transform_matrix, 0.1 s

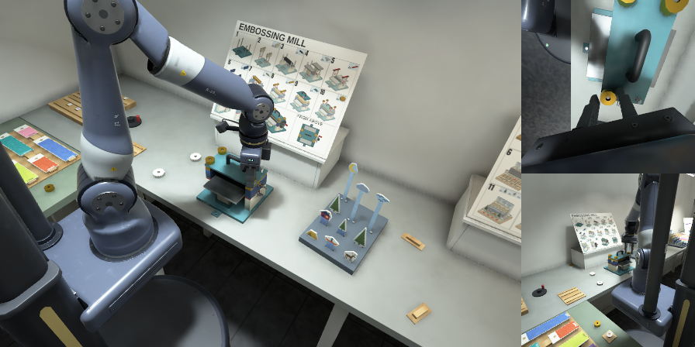R 339 -193 116, 0 0 -100, 89 45 0, 35. Base. Camera -202 -535 702, 65 38 -66, 54 -84 5
matrix: -0.447 0.894 -0.004 0.339 0.894 0.447 -0.001 -0.193 0.001 -0.004 -1.000 0.116; gripper: 0.035
base: 0.000 0.000 0.000

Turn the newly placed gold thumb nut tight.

gripper: 0.015
